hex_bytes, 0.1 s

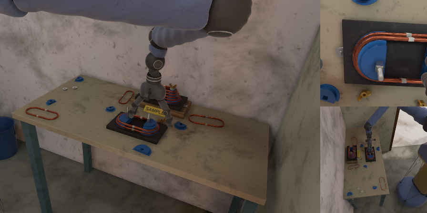R 12 620 945, 0 100 0, -93 0 37, 152, tips 0 -90 177, 15 88 178, -15 88 179. Base. Camera 702, 4 51 86, 100 -9 0

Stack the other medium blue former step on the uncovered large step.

8CB7E27D47FF7FE81B1D78008147F98007EF7F7800800800800800800
